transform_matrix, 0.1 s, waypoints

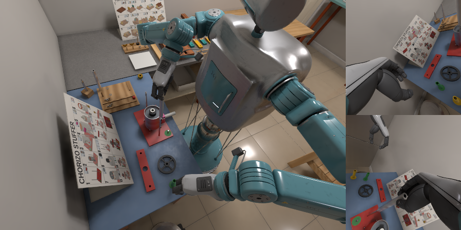R 406 -2 365, 1 2 -100, 84 55 2, 8, tips 15 35 123, 23 58 125, 5 58 125. L 449 330 301, 0 0 -100, -90 43 0, 35, tips 15 -22 124, 21 -72 125, 4 -72 125. Base. Camera 583 363 840, -31 -47 -83, -90 42 10
right matrix: -0.546 0.838 0.014 0.406 0.838 0.546 0.016 -0.002 0.006 0.020 -1.000 0.365; gripper: 0.008; thumb: 0.015 0.035 0.123; index: 0.023 0.058 0.125; middle: 0.005 0.058 0.125
left matrix: -0.429 -0.903 0.003 0.449 -0.903 0.429 0.001 0.330 -0.002 -0.003 -1.000 0.301; gripper: 0.035; thumb: 0.015 -0.022 0.124; index: 0.021 -0.072 0.125; middle: 0.004 -0.072 0.125
base: 0.000 0.000 0.000

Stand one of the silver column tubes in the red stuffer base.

right matrix: -0.546 0.838 0.014 0.407 0.838 0.546 0.016 -0.002 0.006 0.021 -1.000 0.362; gripper: 0.000; thumb: 0.016 0.050 0.118; index: 0.022 0.049 0.122; middle: 0.005 0.051 0.122
left matrix: -0.437 -0.900 0.003 0.449 -0.900 0.437 0.004 0.328 -0.005 -0.001 -1.000 0.301; index: 0.022 -0.072 0.125; middle: 0.004 -0.071 0.125
